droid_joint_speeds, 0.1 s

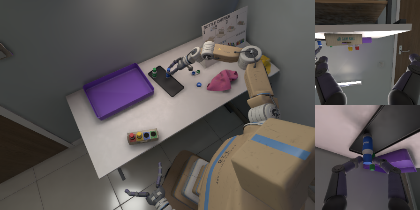R joints 111 64 -123 78 -35 10 6, 567 -486 87, 62 17 -77, -26 97 0, 23, tips 0 -19 146, 0 20 146. L joints 23 50 -88 140 60 -35 -80, 385 160 75, 88 -40 -26, 41 91 0, 126, tips 0 101 127, 0 -100 130. Torso joints 420. Base. Camera 308 185 963, 20 -41 -89, -87 -49 2

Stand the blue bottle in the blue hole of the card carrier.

[0.02, 0.00, 0.01, 0.00, -0.03, 0.01, 0.00, 0.96, 0.000, 0.015, 0.000, 0.000, -0.014, 0.000, 0.00, 0.00, 0.00, 0.00, 0.00, 0.00, 0.00, 0.00, 0.000, 0.000, 0.000, 0.000, 0.000, 0.000, 0.000, 0.000, 0.000, 0.00]
